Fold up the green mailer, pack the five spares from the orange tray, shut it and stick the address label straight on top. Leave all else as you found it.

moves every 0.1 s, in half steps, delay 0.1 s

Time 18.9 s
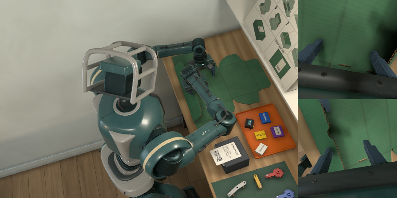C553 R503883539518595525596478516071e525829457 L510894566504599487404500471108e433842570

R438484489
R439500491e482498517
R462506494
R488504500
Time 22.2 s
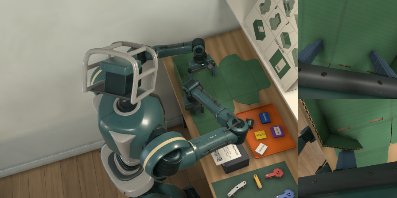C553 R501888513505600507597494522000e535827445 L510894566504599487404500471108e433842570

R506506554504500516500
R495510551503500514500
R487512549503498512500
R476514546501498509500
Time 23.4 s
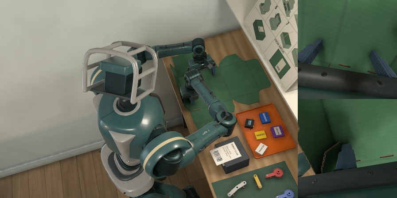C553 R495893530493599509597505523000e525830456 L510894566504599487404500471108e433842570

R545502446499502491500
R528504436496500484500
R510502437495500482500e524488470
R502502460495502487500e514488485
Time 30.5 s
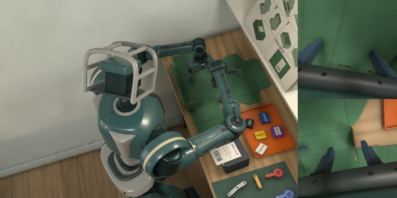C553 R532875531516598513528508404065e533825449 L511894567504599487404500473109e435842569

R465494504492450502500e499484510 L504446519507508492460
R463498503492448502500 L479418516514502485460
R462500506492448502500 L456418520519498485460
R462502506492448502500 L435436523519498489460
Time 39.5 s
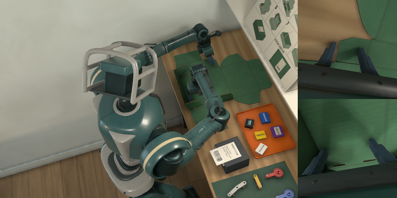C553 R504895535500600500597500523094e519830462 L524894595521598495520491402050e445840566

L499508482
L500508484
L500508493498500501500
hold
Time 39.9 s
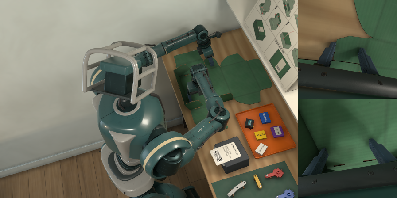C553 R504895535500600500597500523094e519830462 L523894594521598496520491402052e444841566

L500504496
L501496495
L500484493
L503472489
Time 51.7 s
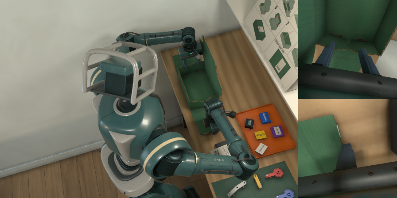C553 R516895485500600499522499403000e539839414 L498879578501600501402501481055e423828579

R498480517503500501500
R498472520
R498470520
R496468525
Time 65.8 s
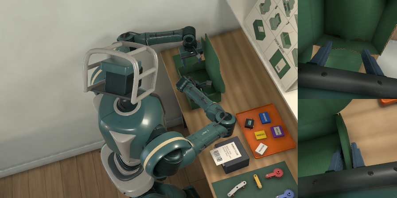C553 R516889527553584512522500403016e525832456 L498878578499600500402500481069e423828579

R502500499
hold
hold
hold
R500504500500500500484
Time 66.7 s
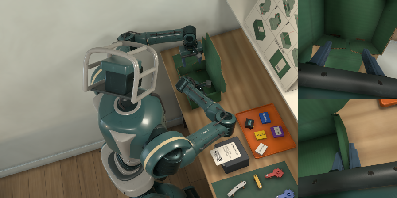C553 R516889526554583513523500403009e525831456 L498878578499600500402499480070e424827579

hold
R501508502502502499507
R502518499
R500528496e497508499 L501506497
R498536492
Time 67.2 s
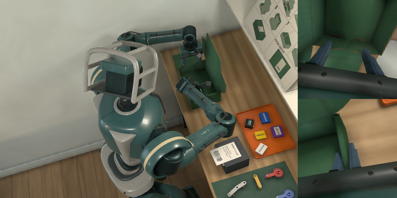C553 R516890527554583514523501403009e525832455 L498878578499600500402499481070e424827579

R496550489 L500506500
R497556486497500499507 L498510501
R499552487 L495524499
R502550487 L490540499
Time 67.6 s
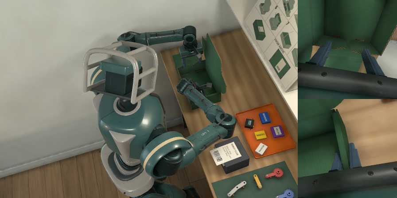C553 R515892526551585514523502403010e525833455 L498878578499600500402499481070e424827579

L489544497498500504497
L487544498496500505497
L489542497496500505497
L489540497497500506497
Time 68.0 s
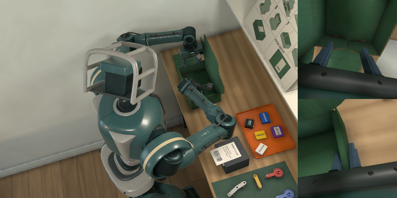C553 R515893526549586514523502403010e525833455 L498879578501600501402501481061e423828579

L487540498
L487540498497498506497
hold
L487540498494500506500
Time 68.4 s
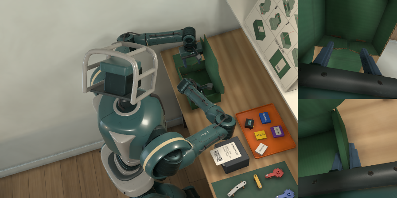C553 R515893526550586514523502403010e525833455 L498879578501600502402501480061e423828579

hold
L487540498495500507497
hold
hold
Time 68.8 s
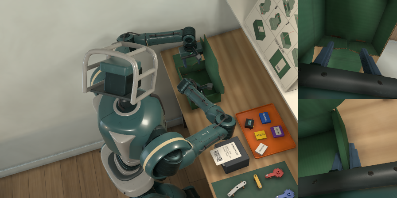C553 R515893526550586514523502403010e525833455 L498879578501600501402501481060e423828579

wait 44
R506520494499502487490 L485510502497498506460
R509498499 L480480505496496505460
R512494500499502487500 L476460511498484501460
R510496497 L479452512501470497460
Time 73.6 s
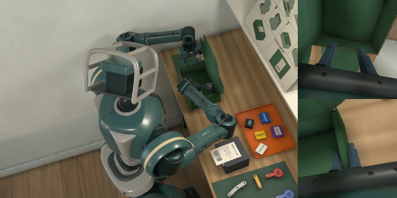C553 R515892526551585513523501403010e525833455 L496877578499600500402499479044e421827579

R506502478 L484476509499458498465
R509504460e521494476 L493498508500450500500
R512504452496500498500 L497508506500446500500
R511504450 L496510505500444500500
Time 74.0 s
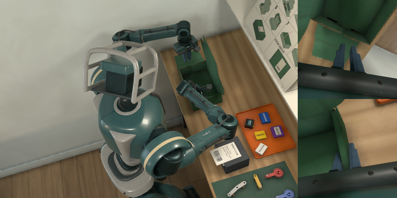C553 R517891521554583513523501403009e529832451 L492871581500600500415500447004e418825580

R508504449 L494512506500444500500e496500500
R510504448 L495510507500446500500
R511504450496500498500 L497508506500446500500
R511506450 L496510505500444500500
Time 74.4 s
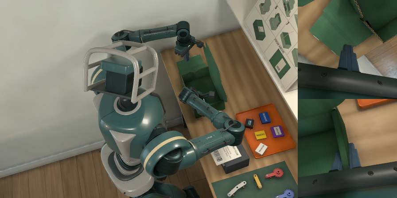C553 R519891512554583513523500403009e533832445 L491873582500600500440500420000e417825580

R508506449495500499500 L496516509500446500500
R509506451e515496473 L497522515500446500500
R507514468 L501534522500446500500
R503522485494500497500 L504548530500444500500
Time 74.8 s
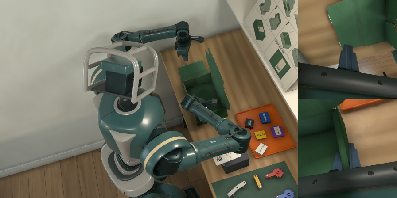C553 R520891501554583512523499403009e537832437 L491875584500600500477500403000e416827579

R500522493 L507558535500444500500
L508556537500450500500
L504536523500470500500
L501512509
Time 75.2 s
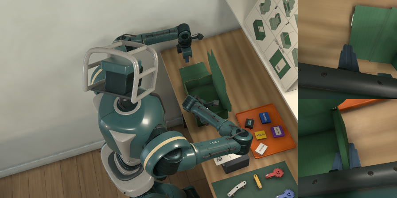C553 R521892500552585511523499403009e538832435 L492886591500600499518499402000e418831578

L501502502
hold
L503504501500500500500
L509514504
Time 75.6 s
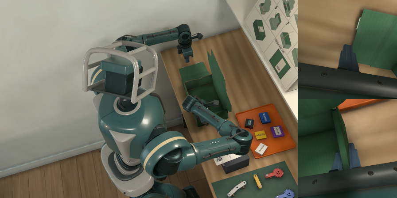C553 R521892500552585511523499403009e538832435 L492888592500600500522500402000e419832577

L517526509
L519530510500502500500
L517528509
L510522506
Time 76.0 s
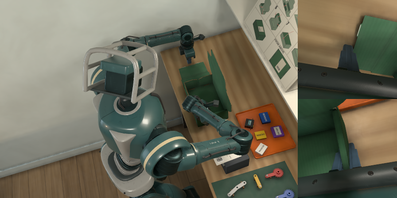C553 R521892500552585511523499403009e538832435 L495892594500600499522499402000e422834576

L504516502
L500510500
hold
hold
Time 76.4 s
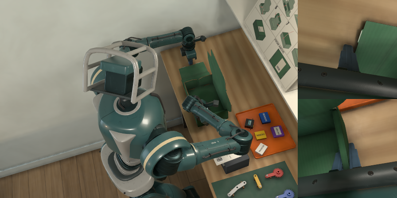C553 R521892500552585511522499403009e537832435 L496895595500600500522500402000e424835576

L503506485
L506506474
L505506476
L502504487
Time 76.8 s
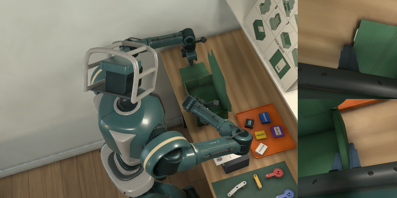C553 R521892500552585511522499403009e538832435 L497895592500600501522501402000e424835575

L502494487
L502484487
L505474488
L505472485
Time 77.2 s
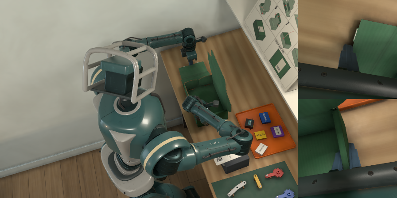C553 R520892500551585511522499403009e538832435 L497893592500600501522501402000e423835576

L507468480
L508466474e501486506
L509468467
L510474462492500498500
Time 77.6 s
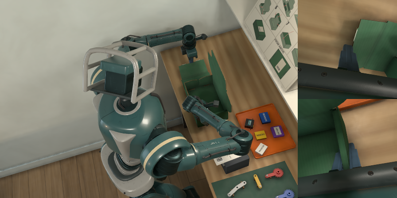C553 R520892500551585511522499403009e538832435 L497885589500600501522501402000e423832577

L513490454479500496500
L515506445466500492500
R502514499 L513518442456502491500
L511516455453500490500
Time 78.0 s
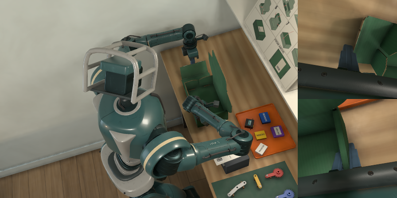C553 R520893499551586510522499402009e538832435 L499883579503599484521484404000e424833577

L505524476468500493500
L500536493
L500550500
L500556500
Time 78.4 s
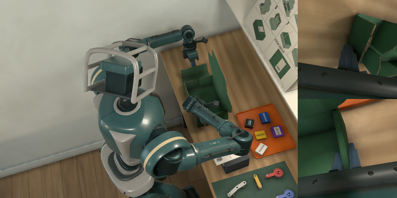C553 R520893499551585510522499402009e538832435 L500889575508594466520466408000e424836575

L499538498
L502514499
hold
hold
L501506497
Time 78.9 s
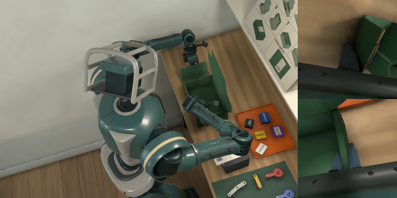C553 R520892499551585511522499402009e538832435 L500894575507594466520465408000e424839573

L501506495
hold
hold
hold
L503490494
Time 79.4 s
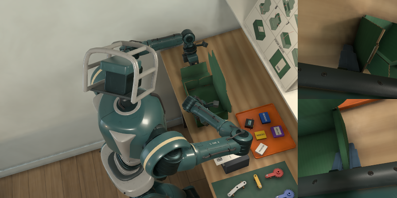C553 R520892499551585510522499402009e538832435 L500894575507594467520466408000e424839574

L504476491
L505464488
L506462483
L508460477500500500500
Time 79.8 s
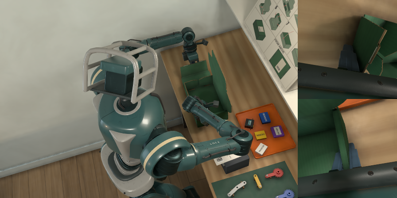C553 R520892499551585510522499402009e538832435 L500888574507594467520466408000e424837575

L508462470502500499500
L511468464504500500500
L511474459505500501500
R503516501497498488500 L514480455508500502500
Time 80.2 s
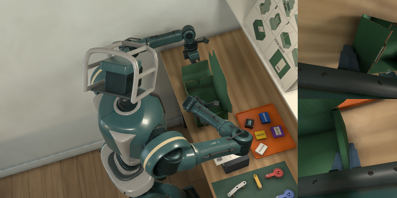C553 R520893499550586510522499402009e538832435 L502880568507595471521470407000e424835575

R503514501 L513486454508500502500e513496499
L512494452508500502500
L512502456508500502500
L509508472
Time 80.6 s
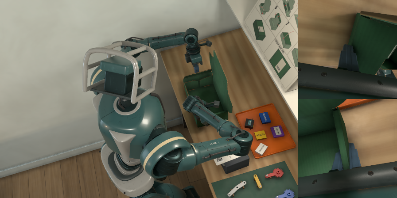C553 R520893499550586510522499402009e538832434 L504876559505597477521476405000e426835575

hold
hold
L503512501
L503510501502500499540
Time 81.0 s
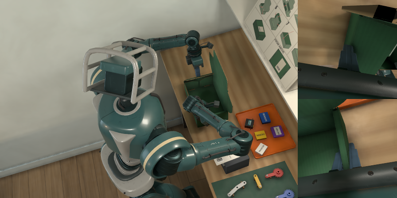C553 R520893499550586510522499402009e538832435 L504876557505597477521477405000e428835575

L508506502502500499540
L514500504500500500540
L512492505500500500540
R501514502 L508492502499502498540
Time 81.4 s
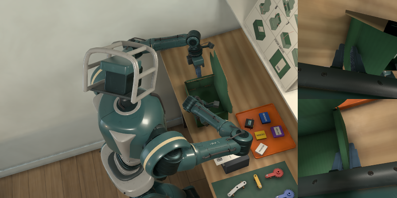C553 R520893499551586510521499402009e538832435 L505876558504597477521477405019e429835574

L507494500496502498540
L506496499494500497534
L507498492491500496500
L506504490492500498500
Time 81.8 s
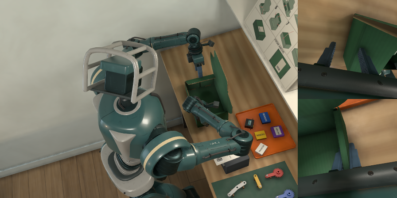C553 R520893499551585510521498402009e538832434 L506875559505597475520475405056e429834575

L505508488492500498500
L503510482492500498496
L506512474493500500500
L507512468496500500487
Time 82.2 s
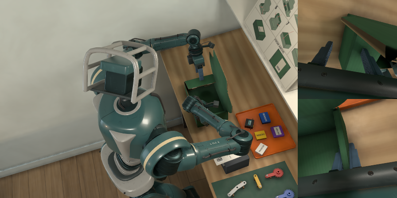C553 R520893499551585510522498402009e538832435 L506876555506595469519469407061e429836574

L508516466503500501500
L506524471513500502488
L503534482529500506500
L502540496542500508490
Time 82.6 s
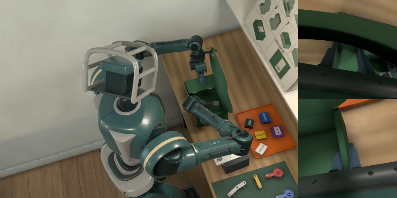C553 R520893499551586510522498402009e538832435 L508880549505598479520479404041e432838572

L504544500538500501500
L509544499528500489500
L514538504518500478500
L518530508509500467495
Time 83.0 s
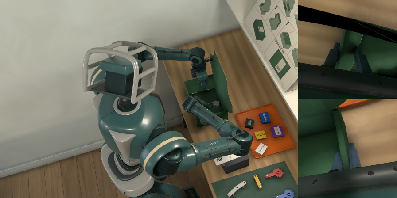C553 R520893499551585510522498402009e538832435 L509886550508600502520500402035e434839571

L527522510507500457500
L528512509510498448497
L527502510511498447500
L522500510508500454488
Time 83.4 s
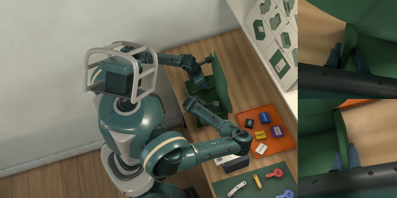C553 R520893499551585510521498402009e537832435 L514889552540591508521500402031e423842572

L512502514505500472500
L505504513503500489490
L503504514
L503504514501498497490
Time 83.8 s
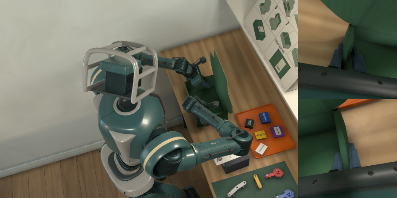C553 R520893499551585510521498402009e537832435 L515889553554583510519499402020e415843572

L505502513502498499490
L505502509502498499492
L505500509502498499492
L504500507502498499493
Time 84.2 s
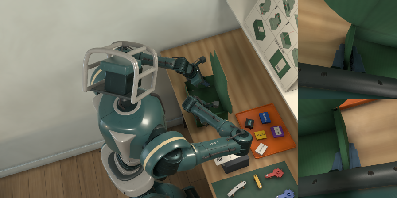C553 R520893499551585510521498402009e537832435 L515889554554583510520499402013e414843572

L504500507502498499494e502494503
L504500507502498499494
L506500506502498499494
hold
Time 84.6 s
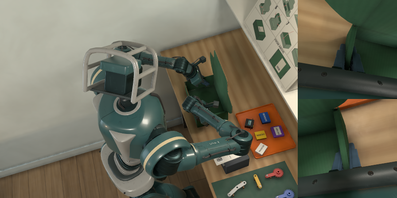C553 R520893499551585510521498402009e537832435 L515889554554584510520499402010e414842573

L505500504
hold
hold
hold
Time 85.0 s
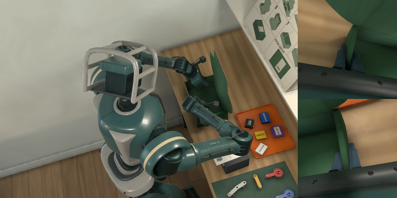C553 R520893499551585510521498402009e537832435 L515889554554584510520499402009e414842573

hold
L505508504502498499507
L505516504
L501528506
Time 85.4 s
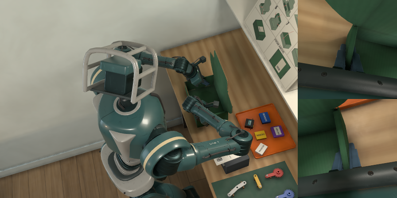C553 R520893499551585510521498402009e538832435 L515889554554584510520499402010e415842573

L499542505
L494550506501498502500
L492556507
L492554507
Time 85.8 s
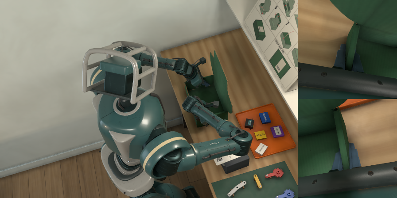C553 R520893499551585510521498402009e537832435 L515892555554584511520500402010e414843572

hold
hold
R520500507501500490519 L503520505501502495518
R531482510505504493500 L506490503501502497500
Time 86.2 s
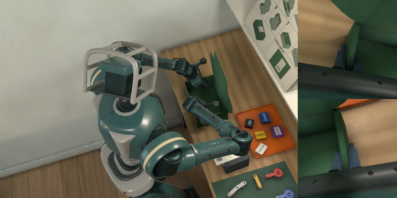C553 R521892499551585510521499402013e538832435 L515892554552585510519500402015e415843572

R518448508502504503500 L498452501499502505500
R485416497498500520526e518460492 L482418501497500515511
R482410476493496525500e526454473 L468412509495500524500
R497424455494492522500e528460449 L465426523494500526500
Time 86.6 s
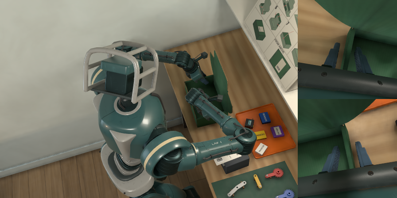C553 R521880499543590509520500402041e540828433 L512881554544589508519500402035e417839574

R526448430496484516500e532466410 L464448550492500523500
R548466408496476509500e530468375 L460468576491502517500
R565478400495470507500e519466356 L456476588492502514500
R573486405493466508500 L460480583492500514500
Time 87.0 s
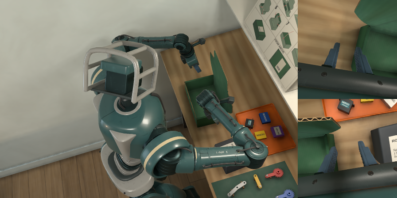C553 R531868480532594512536499407048e548818406 L503870569529596502518496402035e414829579

R582500418493462508500 L476490551
R592516431494456510500 L492496518
R593540442494456510500
R592560452493460508500
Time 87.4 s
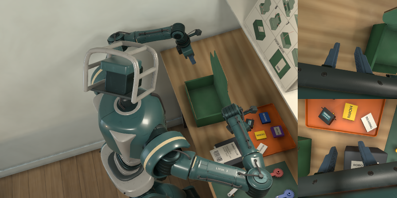C553 R547870466522596515560499420048e545814385 L500868576525597499518494402035e412827580

R587574455495464507500
R577574458497470506500e490508483
R544548472497484502500
R514516492
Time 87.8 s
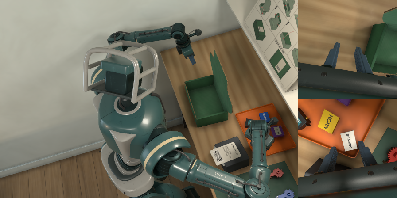C553 R565885457513598516577501437048e541816376 L500868576525597500519495402035e412827580

R500502500
hold
hold
hold
R497500499 L499500498
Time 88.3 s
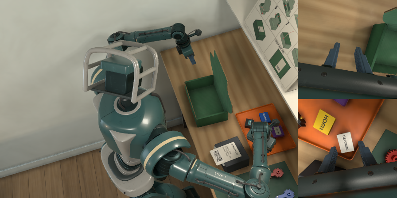C553 R565886456513598516578500437048e541816376 L500868576525597500519495402035e412827580

R496500498 L499498498
L499498498
L500498500
hold
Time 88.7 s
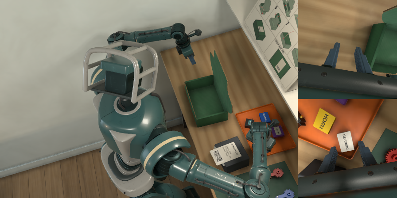C553 R565886456513598516578500437048e541816375 L499868575525597500519495402035e412826580

hold
R503508510500500500503
R507518517
R506524515
R505524509
